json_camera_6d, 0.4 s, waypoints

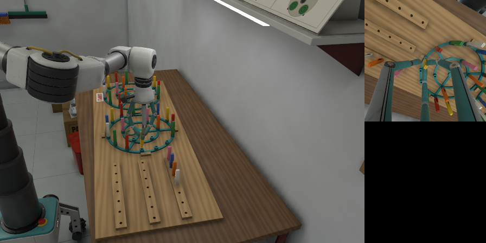R -152 47 1135, -9 86 51, -22 -51 83, 16, tips 0 -20 200, 11 4 199, -10 4 199. Base. Camera 769, 7 -84 -54
{"arm": {"position": [-0.152, 0.047, 1.135], "rotation": [-0.971, 0.039, -0.235, -0.222, -0.513, 0.829], "gripper": 0.016, "thumb": [0.000, -0.020, 0.200], "index": [0.011, 0.004, 0.199], "middle": [-0.010, 0.004, 0.199]}, "base": [0.000, 0.000, 0.000]}

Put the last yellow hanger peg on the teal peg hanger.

{"arm": {"position": [-0.153, 0.064, 1.146], "rotation": [-0.972, 0.042, -0.232, -0.220, -0.513, 0.829], "gripper": 0.001, "thumb": [0.000, -0.021, 0.200], "index": [0.004, 0.003, 0.197], "middle": [-0.003, 0.003, 0.197]}, "base": [0.000, 0.000, 0.000]}
